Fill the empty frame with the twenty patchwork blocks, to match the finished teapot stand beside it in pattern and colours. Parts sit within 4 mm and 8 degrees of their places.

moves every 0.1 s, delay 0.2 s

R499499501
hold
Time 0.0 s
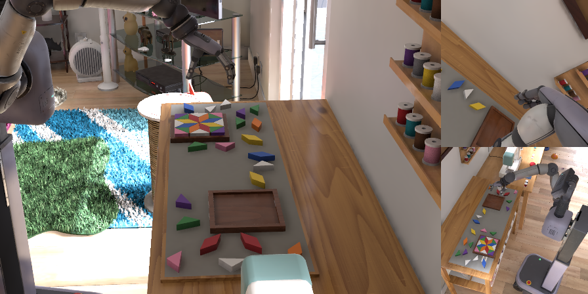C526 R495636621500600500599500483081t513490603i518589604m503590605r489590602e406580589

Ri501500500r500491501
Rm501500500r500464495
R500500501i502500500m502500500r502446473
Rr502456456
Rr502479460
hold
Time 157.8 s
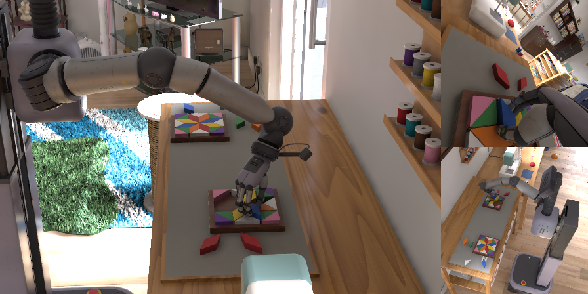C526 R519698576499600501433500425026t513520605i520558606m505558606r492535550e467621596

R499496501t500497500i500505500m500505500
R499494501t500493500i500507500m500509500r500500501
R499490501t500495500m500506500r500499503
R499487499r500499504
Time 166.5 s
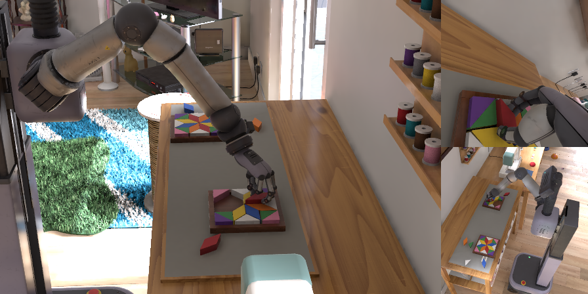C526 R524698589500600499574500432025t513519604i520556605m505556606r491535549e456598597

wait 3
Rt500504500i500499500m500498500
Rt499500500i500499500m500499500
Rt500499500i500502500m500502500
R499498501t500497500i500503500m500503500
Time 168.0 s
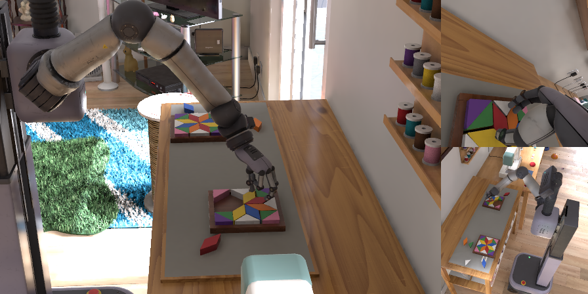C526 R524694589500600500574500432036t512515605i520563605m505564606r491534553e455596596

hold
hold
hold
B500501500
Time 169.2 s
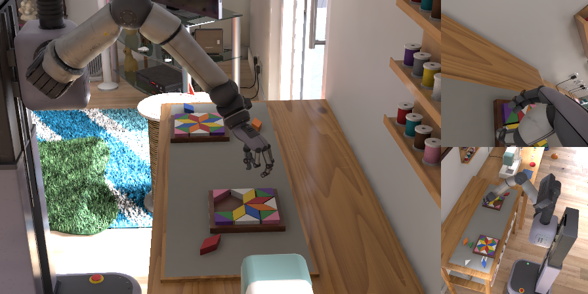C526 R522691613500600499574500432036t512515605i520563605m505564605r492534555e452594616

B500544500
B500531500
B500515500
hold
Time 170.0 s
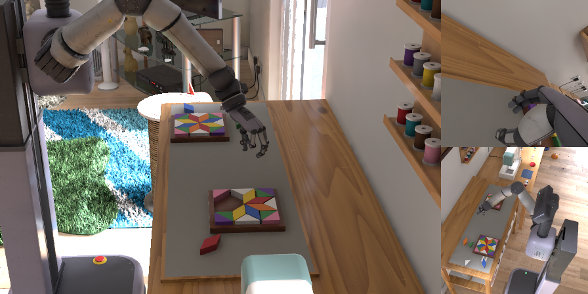C526 R521691635500600500574500432036t512515605i520563605m505564605r492534555e451594642

hold
hold
R498500512500499500500
R496500525500497500500
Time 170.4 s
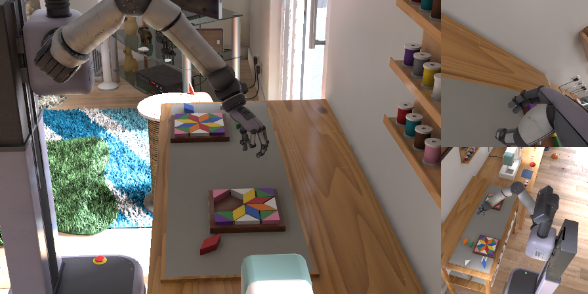C526 R521691635500600500574500432036t512515605i520563605m505564605r492534555e451594642

R493501544500495500500
R491501557500493500500
R490502565500492500500
R489502569500492500500
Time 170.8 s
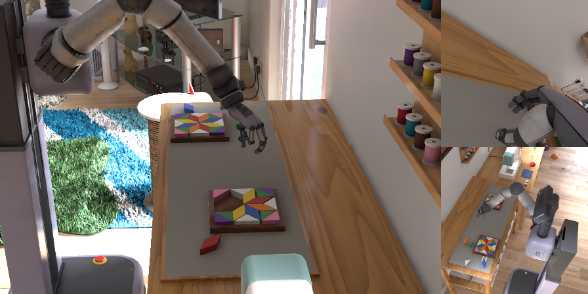C526 R520691643500600500576500435036t512515605i520563605m505564605r492534555e451593645

R489502571500491500500
R489501572500492500500e501499538
R489500572500491500500
R489499571500491500500
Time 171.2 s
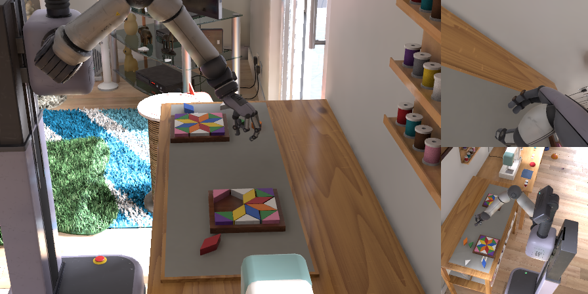C526 R517692664500600499581500442036t512515605i520563605m505564605r492534555e452592655

R489499571500491500500
R489499571500492500500
R488500571501492500500
R489501571501492500500
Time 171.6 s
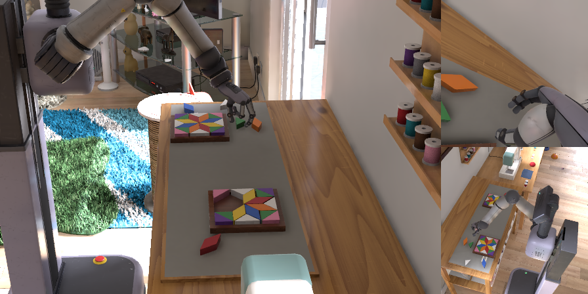C526 R514692686500600499586500450036t512515605i520563605m505564605r492534555e452593666

R488502571501491500500
R489502571500491500500e506519526
R489502571500491500500e511525520
R489503571500491500500e516533515
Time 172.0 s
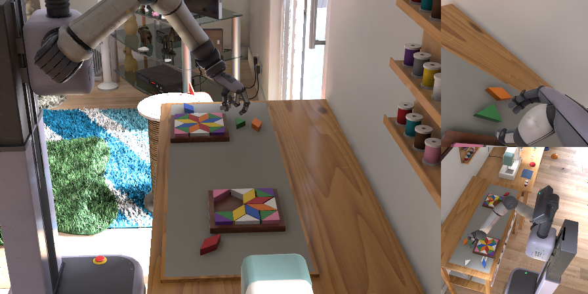C526 R510692708500600500590500457036t512515605i520563605m505564605r492534555e452596676

R489504568501492500500e516537514
R490504563501493500500e514538515
R492506551501494499500e511535514
R494507538e508530512
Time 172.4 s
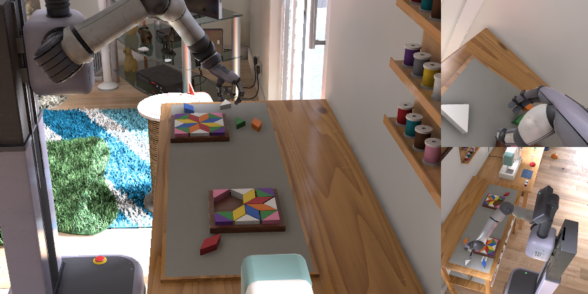C526 R507694730500600499594500466036t512515605i520563605m505564605r492534555e456605682

R496506523501497499500e505520508
Re503511504
R499501505500499500500
hold
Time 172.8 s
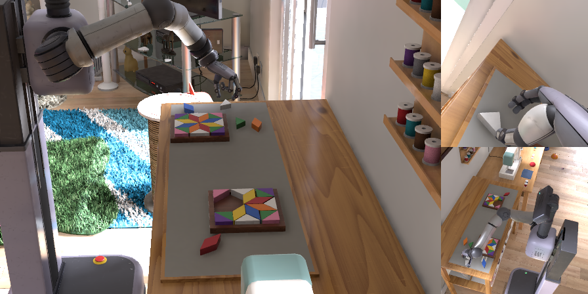C526 R505696742500600500595500470036t512515605i520563605m505564605r492534555e459615686

hold
hold
R499502502
R499506504e502509502
R500510504e504514500
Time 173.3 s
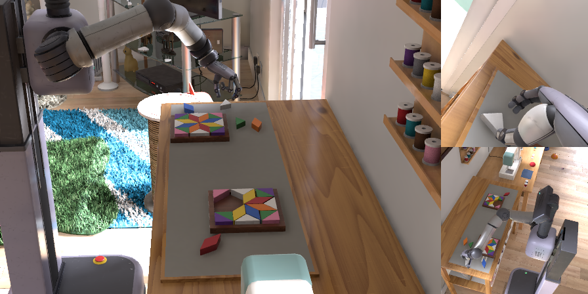C526 R505696743500600500596500471036t512515605i520563605m505564605r492534555e459616686

R500514503e505517499
R500514501e505516498
R499513500e505515498
R499509500e505514498
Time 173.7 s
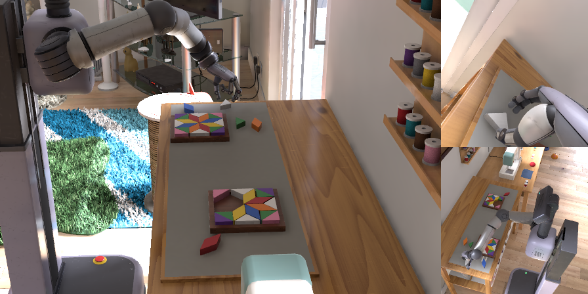C526 R505699744500600500596500471036t512515605i520563605m505564605r492534555e460619687

R499506500e504510495
hold
hold
hold
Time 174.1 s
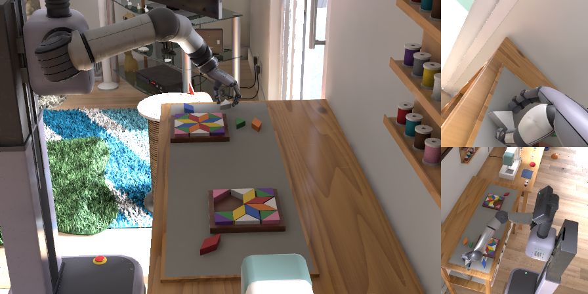C526 R505702744500600500596500471036t512515605i520563605m505564605r492534555e462624686

hold
R500500500500501500500t500505500i500496500m500496500
Rt500506500i500495500m500495500
Rt500506500i500495500
Rt500505500i500495500m500495500
